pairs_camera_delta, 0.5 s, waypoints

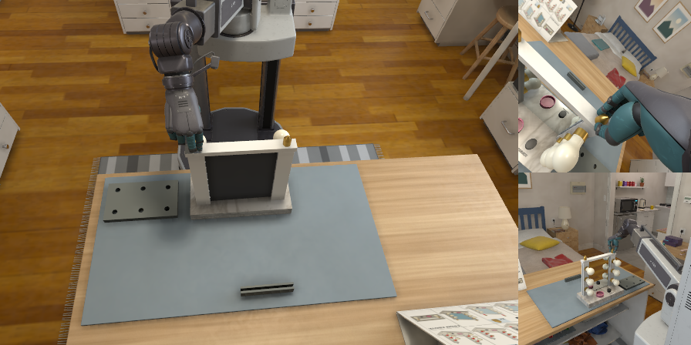R -150 -68 837, -6 58 81, 25 80 -55, 12, tips 15 33 122, 23 59 122, 6 61 123, -8 29 65, -17 31 57. Base. Camera 973, 5 -56 -83

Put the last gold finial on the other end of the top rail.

position x=+0 y=+2 z=+2 grip=-2 thumb thumb_x=+0 thumb_y=+2 thumb_z=-1 index index_x=-1 index_y=+0 index_z=+0 middle middle_x=+0 middle_y=-1 middle_z=+0 ring ring_x=-1 ring_y=+1 ring_z=+7 little little_x=+0 little_y=+1 little_z=+9 | base forward=+0 left=+0 turn_left=+0.0
